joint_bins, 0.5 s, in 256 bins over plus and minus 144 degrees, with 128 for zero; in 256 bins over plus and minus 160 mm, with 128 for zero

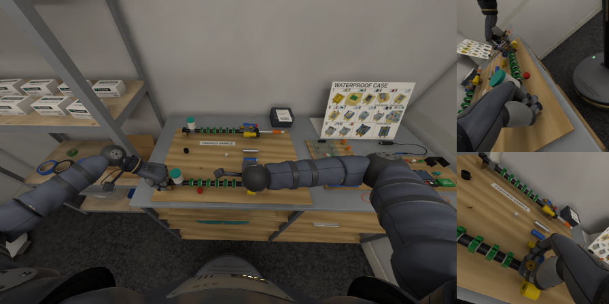R joints 68 30 -97 123 28 -93 101, 438 -59 86, 0 0 -100, 100 -9 0, 19, tips 15 30 125, 24 63 125, 7 63 124, -10 43 56, -22 42 51. L joints 24 63 -40 99 100 -67 -74, 421 286 41, 2 -2 -100, 0 100 -2, 0, tips 35 -65 102, 20 -42 64, 5 -40 64, -10 -37 59, -22 -37 55. Torso joints 784. Base. Head 2 50. Camera 124 2 631, 64 2 -77, 3 -100 0

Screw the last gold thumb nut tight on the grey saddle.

140 139 118 125 145 171 79 63 128 128 128 128 129 128 128 128 129 128 127 133 128 126 133 128 128 128 128 128 128 128 0 128 128 128 128 128 128 128 128 128 128 128 128 128 128 128 128 128 128 128 128 128
